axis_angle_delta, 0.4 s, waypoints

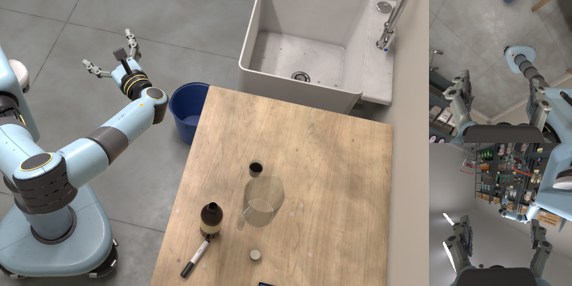R 335 -172 1370, -3 99 -11, -98 -5 -19, 104. L 268 331 1286, 0 0 -100, 0 -100 0, 104. Camera 80 -999 2307, 31 41 -85, 85 -53 5

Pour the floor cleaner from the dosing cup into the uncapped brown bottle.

right position: 8.1 -1.3 2.0; rotation: 0.55 0.75 -0.37 46.7
left position: 0.0 0.0 0.0; rotation: -0.89 0.42 -0.15 0.1
